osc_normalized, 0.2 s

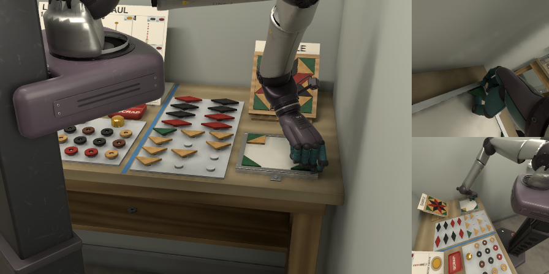R 506 -128 4, -1 -5 -100, -16 -99 5, 16, tips 17 25 107, 17 68 108, 6 43 69, -10 40 62, -22 40 56. Base. Camera -315 -735 608, 57 68 -46, 76 -65 0

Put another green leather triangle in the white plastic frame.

[0.000, 0.000, 0.000, 0.000, 0.000, 0.000, 0.65, 0.001, -0.011, 0.006, -0.002, 0.021, 0.006, 0.000, 0.000, 0.000, 0.000, 0.000, 0.000, 0.000, 0.000, 0.000, 0.000, 0.000, 0.000]
